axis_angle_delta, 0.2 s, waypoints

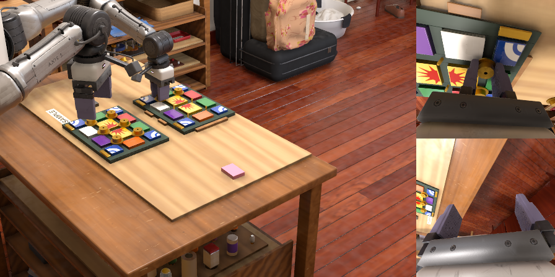R 460 -203 359, 0 0 -100, 0 -100 0, 94. L 415 486 48, 0 0 -100, -76 66 0, 26. Base. Camera 941 -1415 991, -17 85 -49, 98 19 -1

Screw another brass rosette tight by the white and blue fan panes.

right position: 0.0 0.0 0.0
left position: 0.0 0.0 0.1; rotation: 0.00 0.03 -1.00 0.4; gripper: 4.1
base: 0.0 0.0 0.0
